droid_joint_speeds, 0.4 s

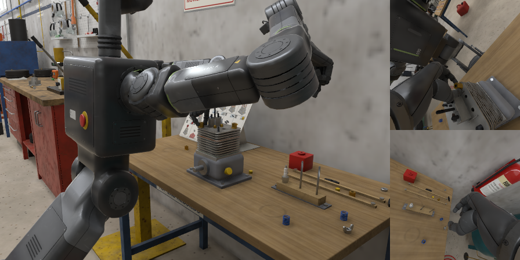R joints 149 78 -114 119 -96 89 -127, 413 -377 1113, 0 0 -100, 97 -26 0, 15, tips 15 26 124, 15 68 125, 6 43 74, -10 41 66, -21 40 59. L joints 95 22 -86 89 130 -101 -120, 371 33 967, -3 -26 -97, 99 -13 0, 6, tips 15 -33 124, 15 -63 125, 7 -45 63, -10 -43 56, -22 -42 51. Torso joints 251. Base. Camera -352 -892 1233, 58 78 -24, 80 -60 -1

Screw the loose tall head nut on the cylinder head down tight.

[0.00, 0.01, 0.00, -0.01, 0.00, 0.00, -0.01, 0.85, 0.000, 0.000, 0.000, 0.000, 0.000, 0.000, 0.000, 0.000, 0.000, 0.000, 0.000, 0.000, 0.000, 0.000, 0.000, 0.12, 0.64, -0.12, 0.79, -0.28, 1.38, 1.76, 0.88, 0.000, 0.011, 0.000, 0.000, -0.012, 0.001, 0.000, 0.000, 0.000, 0.000, 0.000, 0.000, 0.000, 0.000, 0.000, -0.001, 0.000, 0.000, 0.000]
